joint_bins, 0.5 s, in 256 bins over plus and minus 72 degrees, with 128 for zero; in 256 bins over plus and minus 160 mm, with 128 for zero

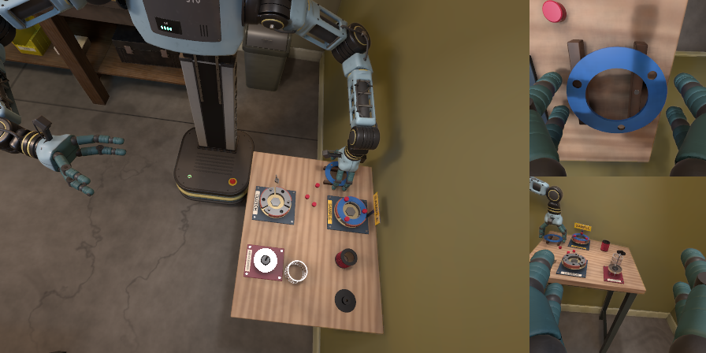R joints 75 59 -89 91 -3 49 151, 532 -101 307, 15 99 -7, 95 -12 29, 112, tips 19 -66 131, 19 66 131, -19 66 131, -19 -66 131. L joints -33 61 22 96 64 -80 -5, 319 535 25, 0 0 -100, -100 -2 0, 102, tips 19 59 131, 19 -59 131, -19 -59 131, -19 59 131. Torso joints 764. Base. Camera 803 239 906, -44 4 -90, -10 99 9

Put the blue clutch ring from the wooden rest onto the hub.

128 128 128 128 128 128 128 255 128 128 128 128 128 128 128 128 128 128 128 128 128 128 128 128 128 128 128 179 128 119 128 128 138 128 128 137 128 128 118 128 128 128 128 128
